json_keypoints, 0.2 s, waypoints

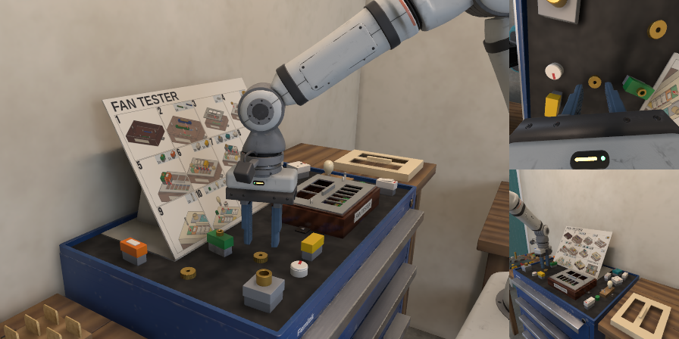R 472 269 43, 0 0 -100, 91 42 0, 36. Camera 48 828 389, 59 -75 -30, -78 -62 1
{"arm": {"points": [472.5, 268.8, 163.1, 446.5, 256.6, 43.2, 497.4, 280.5, 42.9]}}

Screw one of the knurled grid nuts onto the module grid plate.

{"arm": {"points": [473.4, 268.8, 160.5, 447.3, 257.5, 40.6, 498.3, 281.3, 40.5]}}
